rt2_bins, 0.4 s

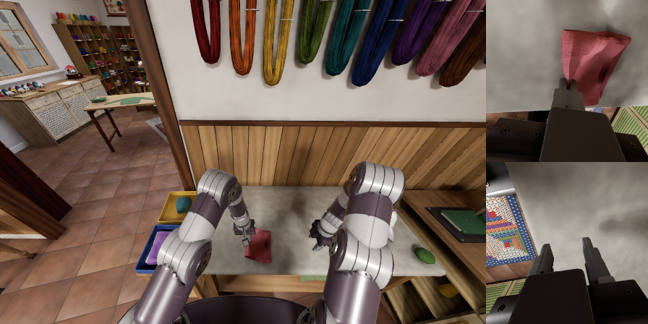R 389 -322 970, 4 5 -100, 100 0 4, 46. L 428 -20 934, -1 -20 -98, -5 -98 20, 3. Base. Camera 41 10 1724, 78 0 -63, 0 -100 1

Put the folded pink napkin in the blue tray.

0 128 128 128 128 128 128 131 129 142 164 136 125 131 243 128 128 128
